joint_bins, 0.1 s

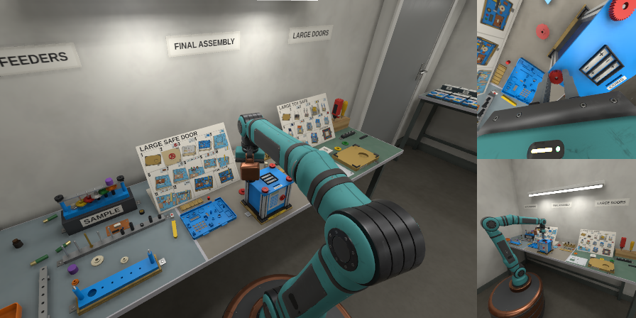R joints 27 -19 119 0 81 -157, 412 -180 169, 0 0 -100, -77 -64 0, 23. Base. Camera -91 412 771, 57 -60 -56, -72 -69 1

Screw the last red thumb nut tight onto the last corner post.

128 128 128 128 128 135 0 128 128 128
